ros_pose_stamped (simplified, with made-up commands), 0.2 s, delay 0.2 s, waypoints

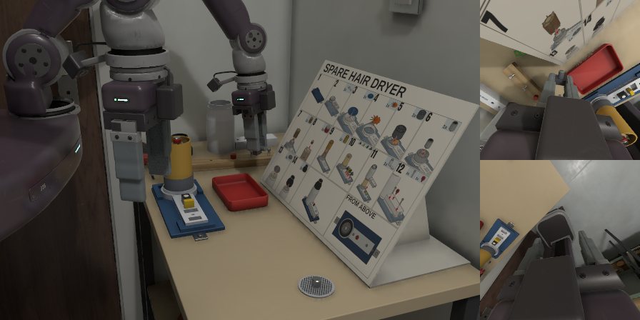R 316 -192 202, 1 0 -100, -26 -97 0, 71. L 481 260 91, 9 -6 -99, -56 -83 0, 21. Base. Camera 411 -738 429, 3 93 -35, 100 -3 0
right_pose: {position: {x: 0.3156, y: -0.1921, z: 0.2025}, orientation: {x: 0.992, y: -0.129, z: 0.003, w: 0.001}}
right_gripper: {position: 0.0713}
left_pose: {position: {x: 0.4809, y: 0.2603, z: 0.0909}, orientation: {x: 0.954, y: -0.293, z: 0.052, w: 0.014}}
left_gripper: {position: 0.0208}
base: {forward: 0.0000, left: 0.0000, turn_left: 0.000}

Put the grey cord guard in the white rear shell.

right_pose: {position: {x: 0.3158, y: -0.1922, z: 0.2025}, orientation: {x: 0.992, y: -0.130, z: 0.003, w: 0.000}}
left_pose: {position: {x: 0.4318, y: 0.1796, z: 0.1047}, orientation: {x: 0.908, y: -0.415, z: 0.048, w: 0.025}}
left_gripper: {position: 0.0000}
base: {forward: 0.0001, left: 0.0006, turn_left: 0.000}
